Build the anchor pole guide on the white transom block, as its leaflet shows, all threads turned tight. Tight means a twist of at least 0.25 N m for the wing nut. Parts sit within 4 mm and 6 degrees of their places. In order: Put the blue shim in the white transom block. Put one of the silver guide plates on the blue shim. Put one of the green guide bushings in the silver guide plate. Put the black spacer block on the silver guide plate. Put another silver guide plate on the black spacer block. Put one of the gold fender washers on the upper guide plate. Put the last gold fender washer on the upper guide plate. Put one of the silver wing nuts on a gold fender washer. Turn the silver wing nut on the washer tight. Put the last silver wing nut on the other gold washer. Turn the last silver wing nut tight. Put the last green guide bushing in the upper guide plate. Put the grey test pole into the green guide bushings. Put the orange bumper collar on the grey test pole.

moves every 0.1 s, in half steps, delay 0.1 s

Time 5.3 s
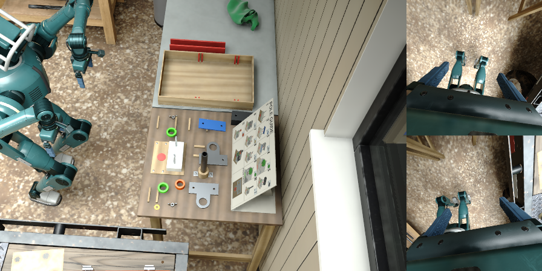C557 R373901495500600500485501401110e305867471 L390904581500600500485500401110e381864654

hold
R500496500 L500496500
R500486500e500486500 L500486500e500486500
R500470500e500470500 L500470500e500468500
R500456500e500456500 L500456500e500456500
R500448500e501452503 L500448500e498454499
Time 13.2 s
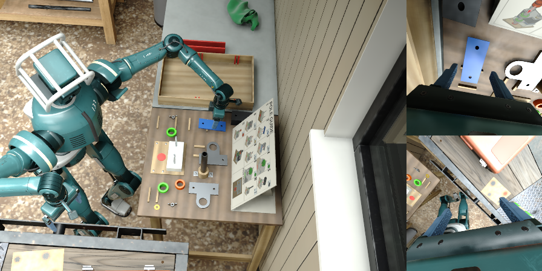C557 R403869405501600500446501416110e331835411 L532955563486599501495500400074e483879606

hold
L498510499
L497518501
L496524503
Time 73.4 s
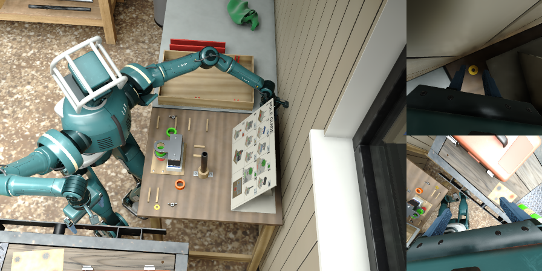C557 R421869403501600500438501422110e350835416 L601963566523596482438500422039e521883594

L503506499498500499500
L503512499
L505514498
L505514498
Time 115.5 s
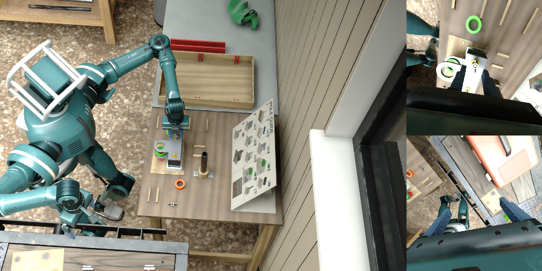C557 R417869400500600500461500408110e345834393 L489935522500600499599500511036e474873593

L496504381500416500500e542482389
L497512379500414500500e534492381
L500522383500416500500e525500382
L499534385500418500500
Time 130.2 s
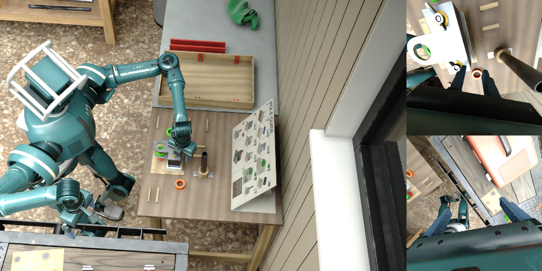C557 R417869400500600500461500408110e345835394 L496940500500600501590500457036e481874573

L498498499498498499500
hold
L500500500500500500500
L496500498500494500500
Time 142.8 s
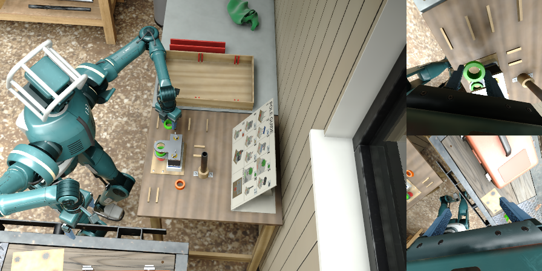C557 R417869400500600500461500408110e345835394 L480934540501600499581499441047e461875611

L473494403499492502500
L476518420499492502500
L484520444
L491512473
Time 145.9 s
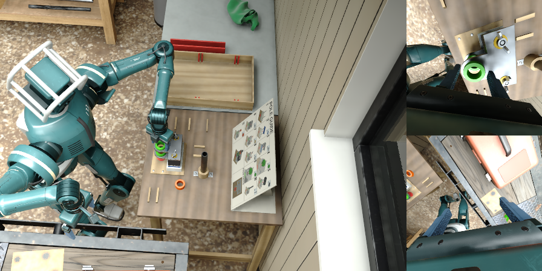C557 R417869400500600500461501408110e345835394 L473942518500600500584500446062e474876592

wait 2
L503480499
L508460497500502500485
L534448486e502472487
L563448474500504500500
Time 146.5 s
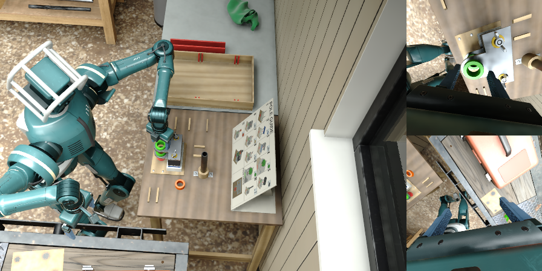C557 R417869400500600500461501408110e345835394 L474937518500600500584500445056e474873592

L586448463500506500500
L593452460500506500500
L598452458500504500500
L598452458500506500500
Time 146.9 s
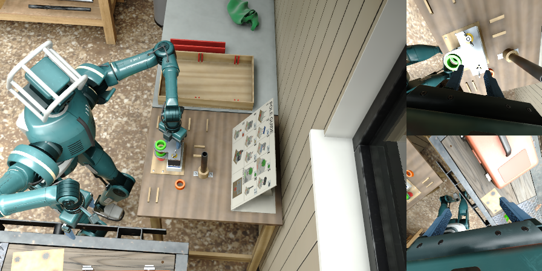C557 R417869400500600500461500408110e345835394 L491926510499600500582501443047e478869582

L597452460501506498500
L595454459499506497500e512476428
L592462462499506497500e511484427
L583474466e508492428
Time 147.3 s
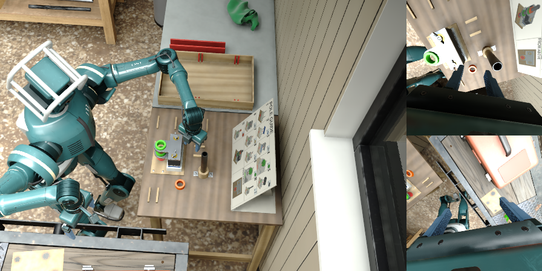C557 R417869400500600500461500408110e345835394 L511916502499600500579500439047e480865568

L553504480
L522526491501502498500
L504526500
hold
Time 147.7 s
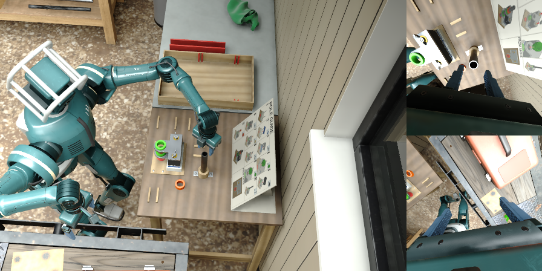C557 R417869400500600500461501408110e345835394 L520917498499600500578501438047e481867561

hold
hold
L500510500
L497518501
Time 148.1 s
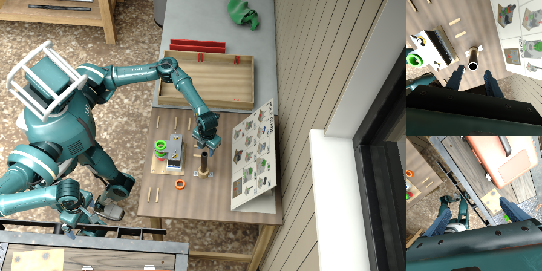C557 R417869400500600500461501408110e345835394 L521918498500600500578500438047e481867562

L496526503
L497528501
L499530502
L500530500
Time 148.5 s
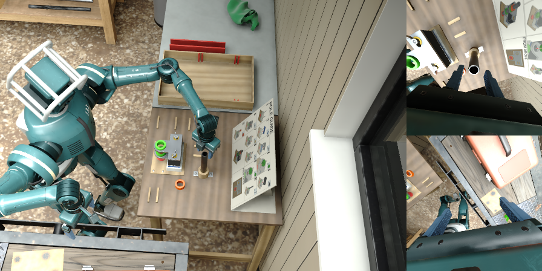C557 R417869400500600500461501408110e345835394 L520924498500600500578500438047e482870563

L499528502
L500526500
L500524500
L500524500
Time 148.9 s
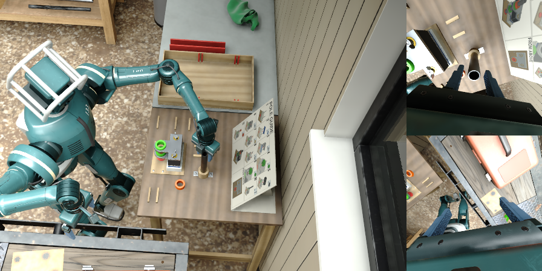C557 R417869400500600500461501408110e345835394 L520930498500600500578500438047e482872563

L500522500498500499500
L500520500
L500512500
hold
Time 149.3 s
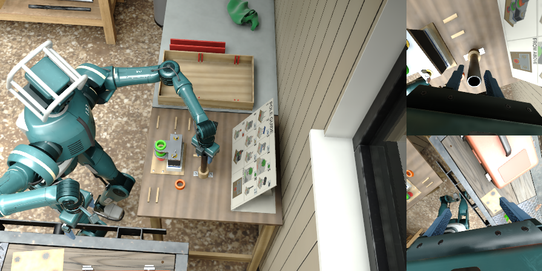C557 R417869400500600500461501408110e345835394 L520934499500600500578499438047e482874563

hold
L500500500500500500467
hold
hold
hold
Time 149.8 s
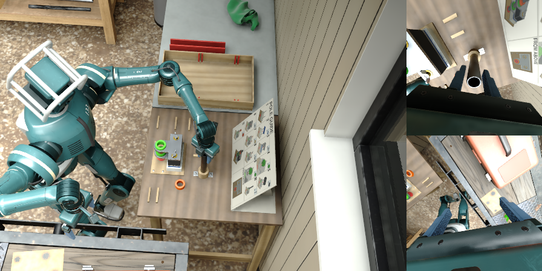C557 R417869400500600500461501408110e345835394 L520934498500600500578499438029e482874563

hold
hold
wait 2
L500480500
L500458500
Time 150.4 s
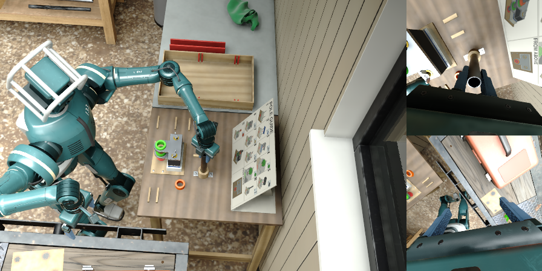C557 R417869400500600500461501408110e345835394 L520933499500600500578500438027e482874563

L497436501
L493428501
L483426507500498500500
L470426514
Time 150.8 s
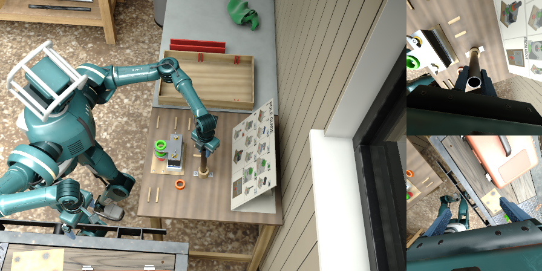C557 R417869400500600500461501408110e345835394 L518919499500600500579500438027e481868565

L451422522500496500500
L435416530e482458547
L424418535500496500500e478456552
L415426538500494500500
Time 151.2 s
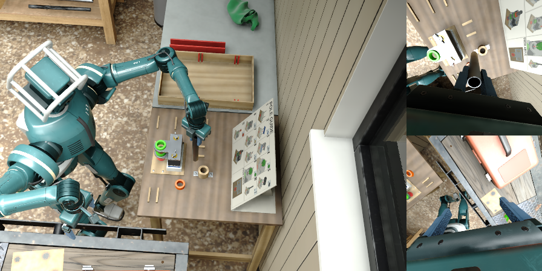C557 R417869400500600500461501408110e345835394 L506903505501600500580499440027e478860574

L406448544502494501500
L399472547501494503500
L400498545499494502500
L409516541499494502500
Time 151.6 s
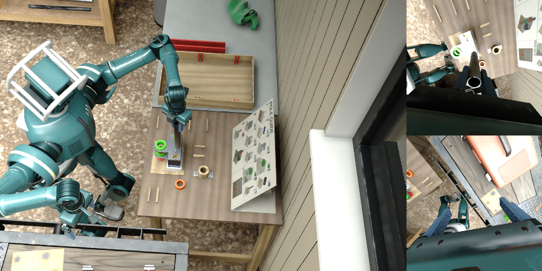C557 R417869400500600500461501408110e345835394 L486896514501600500583499444027e473858586

L430520531501496503500e483504541
L451516520501496503500e487500525
L475508510
hold
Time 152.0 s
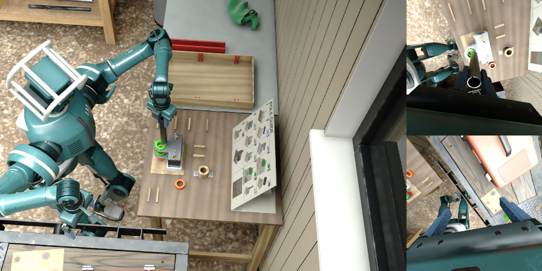C557 R417869400500600500461501408110e345835394 L475900519500600500584500446027e470858593

hold
hold
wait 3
L496502500
L489504499
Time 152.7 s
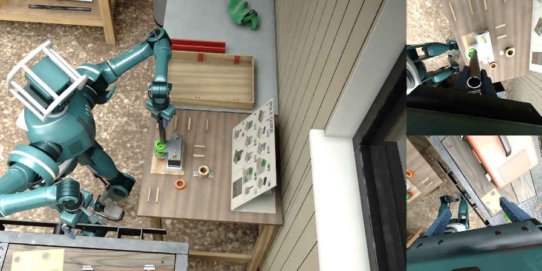C557 R417869400500600500461501408110e345835394 L475900519500600500584500446027e470858593

L487506498
L490508497
L494510499
L496510500501500498500
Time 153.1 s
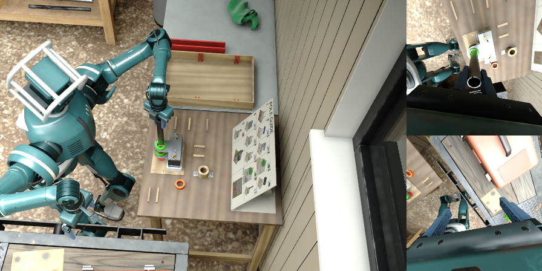C557 R417869400500600500461501408110e345835394 L473902518500600500584500446027e470859593

L496512500
L497512501
L500512500
L500510500
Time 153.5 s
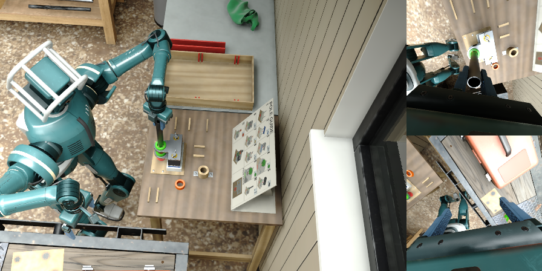C557 R417869400500600500461501408110e345835394 L473905519501600500584500446027e471860593

L500506500
hold
hold
L500512500
L498524499
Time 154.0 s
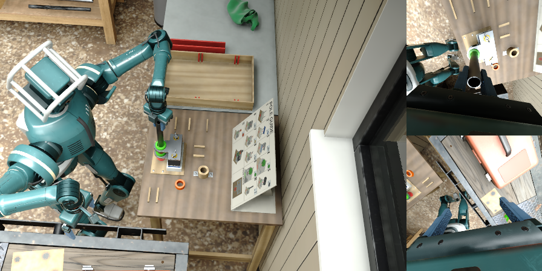C557 R417869400500600500461501408110e345835394 L473906518501600500584499446027e471861593

L498532499
L500530500
L500530500
L498528499
